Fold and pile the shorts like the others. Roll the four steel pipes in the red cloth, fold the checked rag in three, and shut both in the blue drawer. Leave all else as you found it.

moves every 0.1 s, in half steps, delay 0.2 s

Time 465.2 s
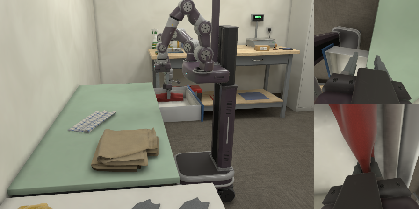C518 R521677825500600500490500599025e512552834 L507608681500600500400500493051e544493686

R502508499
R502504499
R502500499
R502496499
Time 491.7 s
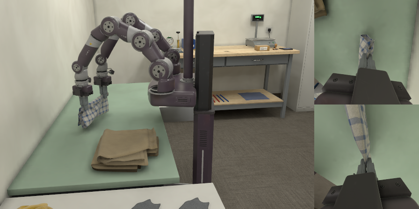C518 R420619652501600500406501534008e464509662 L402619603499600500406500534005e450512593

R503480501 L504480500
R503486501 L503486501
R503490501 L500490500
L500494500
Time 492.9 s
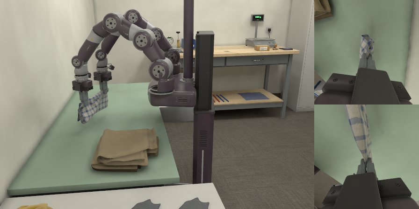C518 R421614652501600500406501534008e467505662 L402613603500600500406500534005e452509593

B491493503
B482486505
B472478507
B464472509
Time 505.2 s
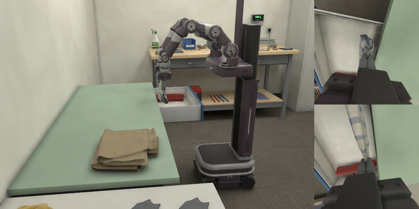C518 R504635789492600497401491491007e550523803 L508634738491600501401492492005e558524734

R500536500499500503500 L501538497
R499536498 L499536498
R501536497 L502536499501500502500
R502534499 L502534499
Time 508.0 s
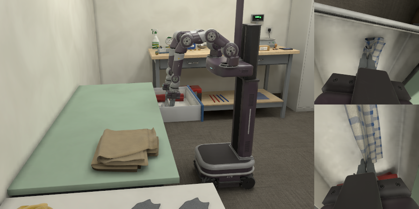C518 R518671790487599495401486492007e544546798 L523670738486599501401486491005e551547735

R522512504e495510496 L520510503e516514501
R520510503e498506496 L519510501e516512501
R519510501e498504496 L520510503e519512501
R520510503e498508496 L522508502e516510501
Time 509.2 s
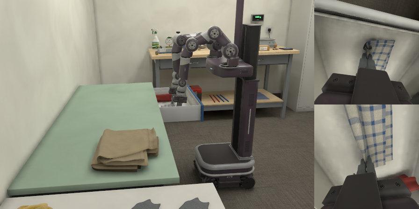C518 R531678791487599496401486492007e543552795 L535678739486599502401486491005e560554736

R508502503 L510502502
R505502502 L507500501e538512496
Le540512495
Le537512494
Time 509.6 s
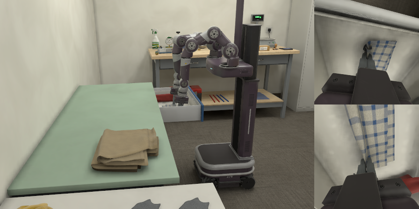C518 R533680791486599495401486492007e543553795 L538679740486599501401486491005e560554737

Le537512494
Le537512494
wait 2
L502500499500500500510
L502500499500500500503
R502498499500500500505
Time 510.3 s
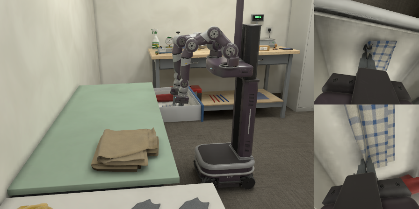C518 R533680791487599495401486492007e543554795 L538679740486599501401486491005e560554737

R502500499 L501498502500500500497
L501498502500500500505
hold
L502500499
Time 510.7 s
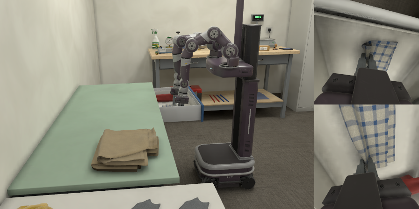C518 R533680791487599495401486492012e543554795 L538679740486599501401486491012e560555737

hold
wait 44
R503498501500500500509 L503498501500500500510
hold
R505500502500500500510 L505498502500500500509
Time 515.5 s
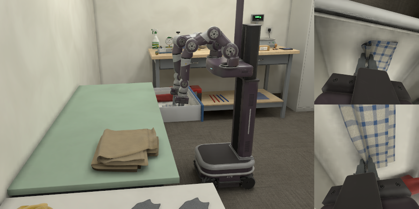C518 R533680791487599495401486492012e543554795 L538679739486599501401486491013e560555737

R510500502 L510500502
R513500502500500500510 L512500501500500500509
R514498502 L514498502
R516498501499500498509 L515498503500500500510
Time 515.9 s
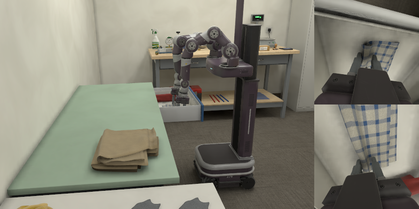C518 R535680791487599495401486492041e543554794 L539680740487599501401487491040e560555737

R516500501 L517498502
R517500502502500499510 L519500501501500497510
R517500502 L516500501
R516498501 L514498502
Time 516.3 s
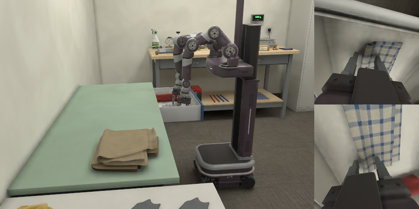C518 R538681792488599495401487492060e543554794 L543680740487599501401487491060e561554738

R516498501499498498500 L514498502
R515498503501500497500 L514498502499500498500
R515498503501500497500 L514496502
R514496502501500497500 L514494502501500497500
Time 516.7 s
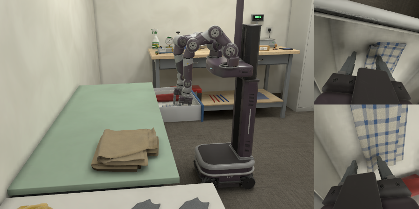C518 R541680792489599495401488491060e544554793 L546680740488599502401488491060e562554738

R514494502501500497500 L514494502501500497500
R514494502501500497500 L513494502499500498500
R510494502 L510494502499500498500
R507492501501500497500 L509492500500500496500
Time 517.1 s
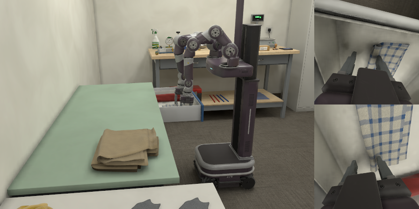C518 R544680792491599496401490491060e544553792 L548679740490599502401490491060e563553738

R504488500 L504488500
R502484499 L503484501
R500478500501500497500 L500478500499500498500
R500472500 L500472500
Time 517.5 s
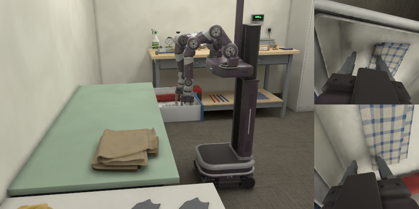C518 R545678792492600496401492491060e545552792 L549677740492600501401492491060e563552738

R500466500 L498466501499500498500
R500462500502500499500 L501464502
R500462500 L500462500499500498500
R500466500501500497500 L500464500
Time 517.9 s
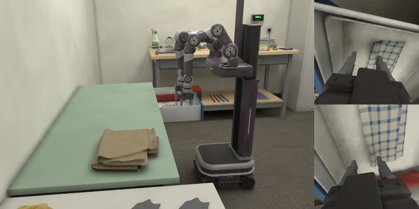C518 R545672792493600497401493491060e546546792 L549671741493600501401493491060e564546738

R500468500 L498468501
R498472501 L498472501499500498500
R501480502 L500480500
R500486500 L502486499
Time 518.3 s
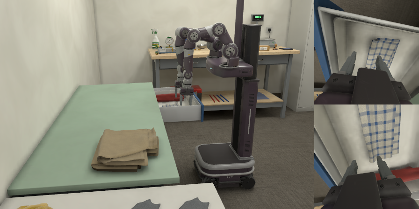C518 R544665792495600498401494491060e548538793 L549664741494600501401494491060e564539738

R500492500
hold
R503498501
hold
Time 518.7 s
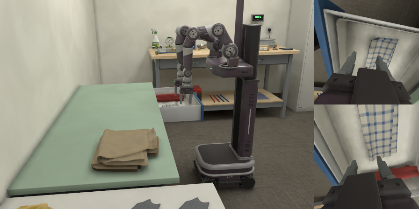C518 R544662792495600498401494491060e549535794 L549661740494600500401494491060e563536738

R503498501500500500497 L503498501
R501494502500500500497 L502492499
R501488502 L500488500
R502478504 L502480499
R502472504500500500497 L501472497
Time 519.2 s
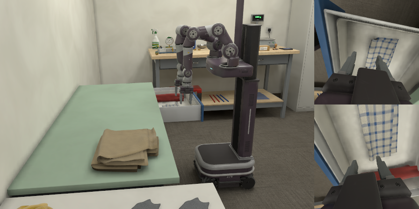C518 R544662792495600498401495491057e549535794 L549661740494600500401495491060e563535738

R501466506 L503466496
R500462509 L502462495
R500462509 L502458495
R500464509500500500496 L502458495
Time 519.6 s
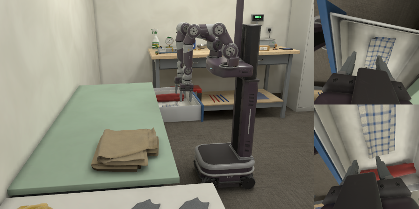C518 R544656793495600498401495491054e551529796 L549655740494600501401494491060e563530738

R498468510 L502460495
R499474512500500500493 L503460492
R501480515 L505462488
R503484519501500502493 L508462485501500497500
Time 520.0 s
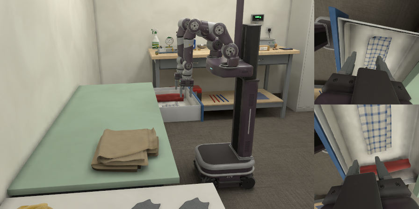C518 R544649795495600497401494491050e554522799 L549646739494600501401494491060e564521737

R506486524501500506500 L511458478
R507486530502500508493 L515454472499500498500
R510488536500500509500 L518452466498500496500
R510488540500502509492 L518452461
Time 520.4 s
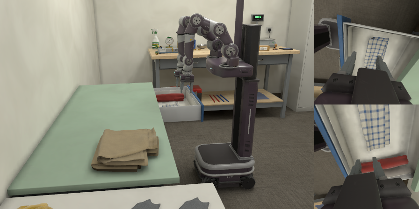C518 R544645799493600498401492491036e555519802 L550638735495600501400495491060e567513733

R510488540501502511500 L520452460500500496500
R510488540500500513493 L522454459
R511490539501500511500 L521458462498500496500
R511492537501502511495 L519460463498500496500
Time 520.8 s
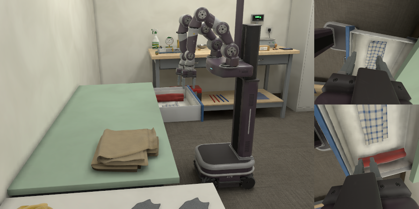C518 R546643807486599498401486492021e556516808 L553627727497600501400497492060e575504727

R510494533501502511500 L515464468
R508494528500500509492e507500526 L513470473500502496500e519490493
R507494521501500506500e508500520 L512480480
R505496513e506500511 L509488486
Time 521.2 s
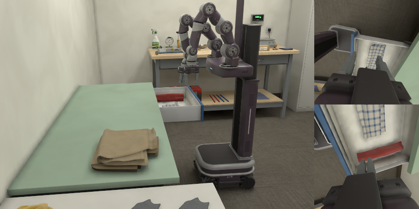C518 R548641815477597498403477493008e555516815 L557619719499600501400499491060e583497723

Re502500504
hold
L502498499
hold
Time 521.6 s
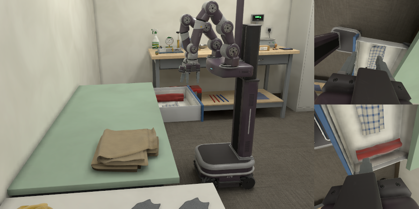C518 R549641818475597498404475492000e557516818 L558616716500600501400501492060e586496721

R503498501 B500501500
B495507500
B487517501
B478529502
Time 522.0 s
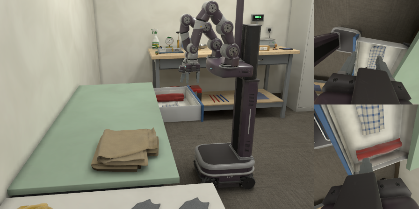C518 R549641818475597498404475492000e557516818 L558616716501600500400501492060e586496721

B471539502
B467546502
B466547503
B466546503
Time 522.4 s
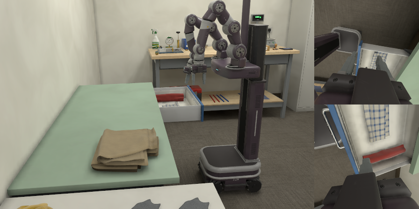C518 R560640805475597498404475492000e566516807 L570616703501600500400501492060e596495710

B470540502
B477531501
B485521501
B494509501
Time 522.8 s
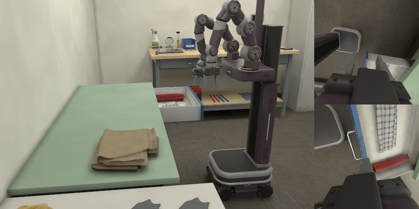C518 R575640786475597498404475491000e581516789 L586616684500600501400500491060e612496692

hold
hold
hold
hold
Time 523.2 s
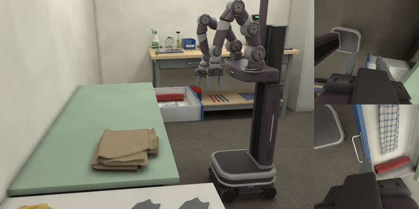C518 R578641783475597498404475491000e586516784 L589616681501600500400501491060e616495687

hold
hold
L501498502
hold
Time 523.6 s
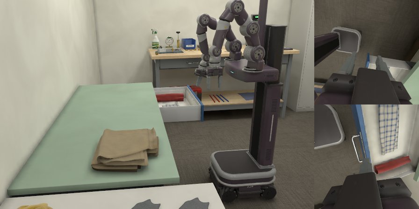C518 R578640783475597498404475491000e586516783 L589616681501600500400501491060e616496687

hold
R507506501499500503500
R510514502500500504500
R513526504499500507500e489536501 Le498500501
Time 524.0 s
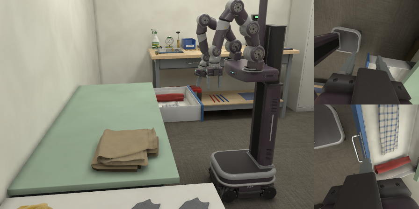C518 R578641783475597498404475491000e586516783 L589616681501600500400501491060e616495687

R516536505498500510500
R516538505498500510500
R513536502498502510500
R505534502498502510500
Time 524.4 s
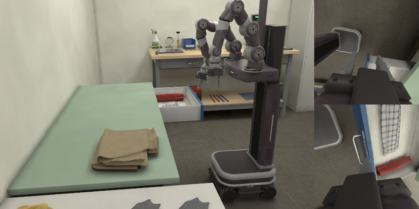C518 R580647784469595497405469491000e583523784 L589616681501600500400501491060e616495687

R503532501498500510500
R500530500498500510500
R497530499500500509500
R497528499500500509500
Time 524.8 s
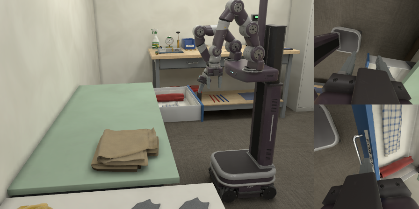C518 R581655784463593496408463492000e578536784 L589616681501600500400501491060e616495687

R498524501500500509500
R500520500499500507500
R500514500499500507500
R497508499499500507500
